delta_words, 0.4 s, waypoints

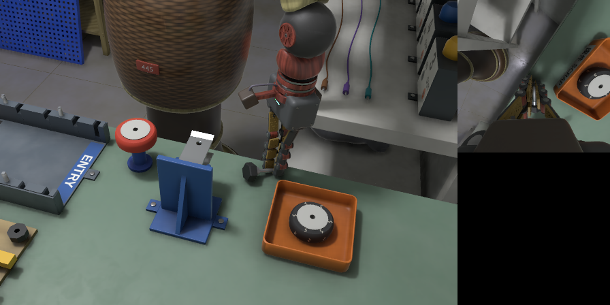R 115 624 596, -5 100 -4, 35 -2 -94, 6. Camera 646, 3 71 71, 100 -4 0

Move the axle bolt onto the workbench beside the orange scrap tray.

R up 1 near 1 tipaway 0 open 18
